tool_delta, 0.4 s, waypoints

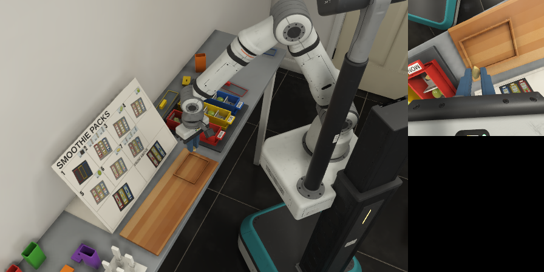R -39 1074 889, -1 100 -1, -72 -1 -69, 15. Base. Camera 2003, 0 75 66, 100 0 0

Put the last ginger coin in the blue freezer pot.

R470401489501500553499 B500500500
